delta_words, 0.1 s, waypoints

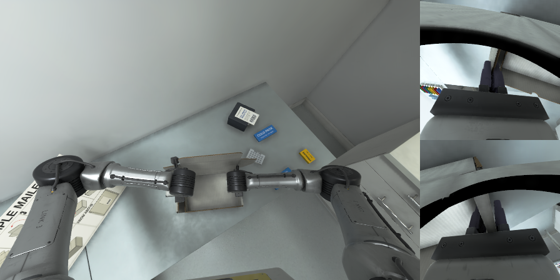R 134 760 94, 20 98 2, 97 -21 9, 19. L -131 652 65, -28 96 -3, 95 28 9, 2. Base. Head -6 66. Camera 790, 0 91 41, 100 0 0

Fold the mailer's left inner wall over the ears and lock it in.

R right 2 down 2 away 1 tipright 2 close 7 L left 10 down 5 tipaway 0 open 1 B500500500 E501500
